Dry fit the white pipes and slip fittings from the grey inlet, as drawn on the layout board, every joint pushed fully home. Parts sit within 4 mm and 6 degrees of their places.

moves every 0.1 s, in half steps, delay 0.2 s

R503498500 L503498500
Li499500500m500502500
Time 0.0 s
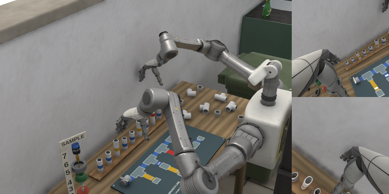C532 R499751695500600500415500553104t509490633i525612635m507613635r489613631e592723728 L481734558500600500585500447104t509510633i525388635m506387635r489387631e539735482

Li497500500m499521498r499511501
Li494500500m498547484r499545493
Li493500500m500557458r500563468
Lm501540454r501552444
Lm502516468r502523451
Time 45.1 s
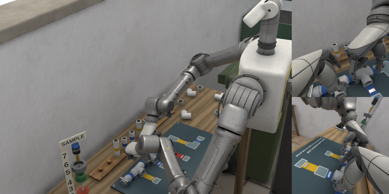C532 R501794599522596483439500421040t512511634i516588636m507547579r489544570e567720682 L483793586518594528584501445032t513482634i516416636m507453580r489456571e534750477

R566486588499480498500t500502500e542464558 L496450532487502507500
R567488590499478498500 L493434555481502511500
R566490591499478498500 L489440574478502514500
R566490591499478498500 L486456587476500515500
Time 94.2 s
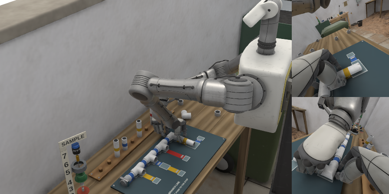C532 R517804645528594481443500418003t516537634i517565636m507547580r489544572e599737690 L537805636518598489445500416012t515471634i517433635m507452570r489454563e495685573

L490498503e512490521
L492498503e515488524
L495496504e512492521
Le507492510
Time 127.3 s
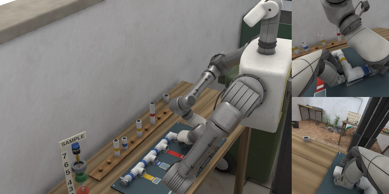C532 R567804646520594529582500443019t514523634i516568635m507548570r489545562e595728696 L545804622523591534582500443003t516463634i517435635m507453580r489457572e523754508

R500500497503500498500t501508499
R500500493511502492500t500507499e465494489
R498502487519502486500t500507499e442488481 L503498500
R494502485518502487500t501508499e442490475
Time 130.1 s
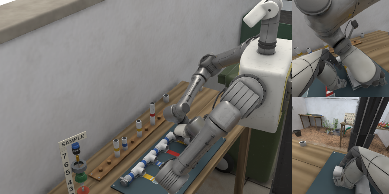C532 R563805640528587539581500442021t514522634i516570636m507548570r489545563e579725689 L541793619523592532581500441024t514477634i517421635m507453580r489457572e517749506

R503480500t499496500m500497505r500499506
R501460502t500499500m499499508r500499506
R505450506501504502500t500502500m499500507r500499504
R512448516500506500500t501503500r500499503
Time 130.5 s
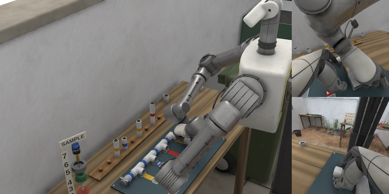C532 R564803640528588539581500442031t513516634i516580636m507547572r489544566e579725690 L541793619523592532581500441031t513482634i516416635m507453580r489457572e517749506

R526460543500516500500m500500502 L502498499
R539476568500524500500m500500501r500500501 L498494504498502501500
R549488585500530500500 L485476528494512505500e459470539
R552490593498532501500 L473454554487522509500e432446576
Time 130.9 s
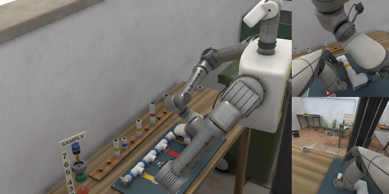C532 R566793644530588538578501437029t513519634i516582636m507547579r489543571e584718697 L541793619523592532581500441031t513482634i516416635m507453580r489457572e517749506

R551492594498534501500 L463444571485528513500e426432595
R552492593498534501500 L460444578485530516500e432424601
R552492593500532500500 L460444578486530518500e439416601
R548490591500532500500 L463442576486530518500
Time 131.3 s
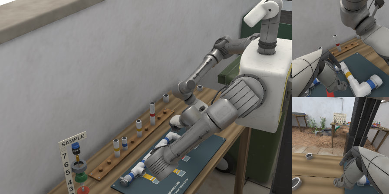C532 R577791663537588529561500421029t513519634i516582636m507547580r489543571e603709710 L536785629521595522572500431031t513482634i516416635m507453580r489457572e505740520

R534492591498532501500 L462442574487532517500
R519492595500532503500 L461442575488532518500
R501494598501532502500 L459446574491530519500
R488496600501532502500 L458452572492530520500e487418574
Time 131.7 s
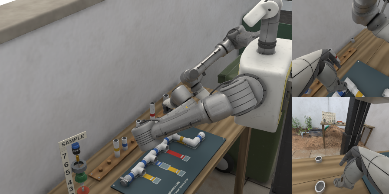C532 R587789686542589516537499407029t513519634i516582636m507547580r489543571e624697718 L526772648510599505551499414031t513482634i516416635m507453580r489457572e493717545

R478498600501532502500 L452466567494530522500e494426566
R473498599501532502500 L447480563494530522500e502440558
R470498588501532502500 L442496557497528520500e508460549
R467496573501532502500 L444508548498528518500e511474539
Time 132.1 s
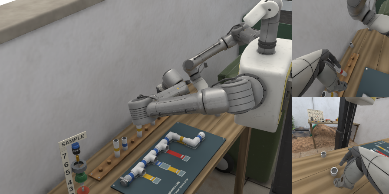C532 R584789708544590505512499401029t513519634i516582636m507547580r489543571e624696718 L515764664495600498531499405031t513482634i516416635m507453580r489457572e491701559

R460496544501532502500 L448516537499524516500e513486535
R451496511504532502500 L458516528501518514500e513492528
R445498471504532502500 L477510512501510509500e509500516
R439496443501532502500 L493502500
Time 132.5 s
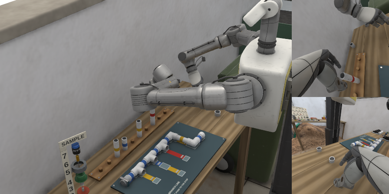C532 R576789722543590494487499401029t513519634i516582636m507547580r489543571e618698717 L503766674482598497512499401031t513482634i516416635m507453580r489457572e493696566

R437496427501532502500
R435498421502532503500e492504499
R438498421502532503500e490502500
R442498426500530503500e493504497
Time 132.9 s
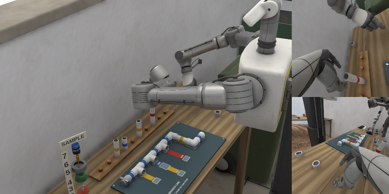C532 R564789712540590486467500406029t513519634i516582636m507547580r489543571e617699717 L500767676479598498509500400031t513482634i516416635m507453580r489457572e493696567

R450498435500526503500
R461498446500520503500
R479496468
R494496485500504503500
